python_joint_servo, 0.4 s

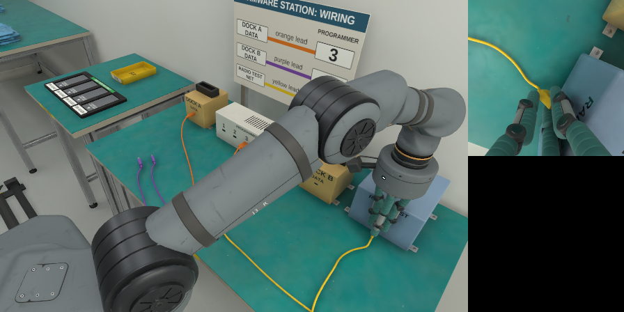R joints 39 -22 58 54 -23 81 -18, 648 -247 49, -1 -1 -100, 37 93 -1, 18. Torso joints 701. Base. Camera 113 -318 611, 55 54 -64, 70 -71 0
arm.servo_j([0.688, -0.388, 1.015, 0.944, -0.410, 1.407, -0.320])
arm.gripper.move(0.018)
torso.move(0.701)
base.move(0.000, 0.000, 0.000)

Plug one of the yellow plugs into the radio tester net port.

arm.servo_j([0.737, -0.445, 0.953, 1.055, -0.385, 1.333, -0.293])
arm.gripper.move(0.000)
